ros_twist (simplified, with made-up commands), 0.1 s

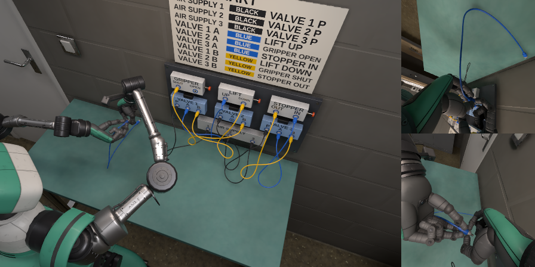R 543 -107 226, -25 -20 -95, 45 84 -30, 5, tips 18 32 106, 19 59 107, 6 45 63, -10 43 56, -22 42 51. L 522 -93 241, 90 -44 -6, 30 51 81, 3, tips 15 -39 125, 24 -59 126, 6 -55 126, -10 -43 56, -22 -42 51. Base. Camera -19 -619 1104, 56 21 -80, 34 -94 -1

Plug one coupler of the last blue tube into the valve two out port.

right_twist: {linear: {x: 0.000, y: 0.000, z: 0.000}, angular: {x: 0.00, y: 0.00, z: 0.00}}
right_gripper: {position: 0.012}
right_thumb: {thumb_x: 0.000, thumb_y: -0.046, thumb_z: 0.001}
right_index: {index_x: -0.011, index_y: 0.069, index_z: 0.006}
right_middle: {middle_x: 0.000, middle_y: -0.011, middle_z: 0.040}
right_ring: {ring_x: 0.001, ring_y: -0.023, ring_z: 0.033}
right_little: {little_x: -0.007, little_y: -0.011, little_z: 0.012}
left_twist: {linear: {x: 0.000, y: 0.000, z: 0.000}, angular: {x: 0.00, y: 0.00, z: 0.00}}
left_gripper: {position: 0.000}
left_thumb: {thumb_x: -0.008, thumb_y: 0.019, thumb_z: 0.011}
left_index: {index_x: 0.000, index_y: 0.000, index_z: 0.000}
left_middle: {middle_x: -0.006, middle_y: -0.017, middle_z: 0.007}
left_ring: {ring_x: 0.000, ring_y: 0.000, ring_z: 0.000}
left_little: {little_x: 0.000, little_y: 0.000, little_z: 0.000}
cmd_vel: {linear: {x: 0.000, y: 0.000}, angular: {z: 0.00}}
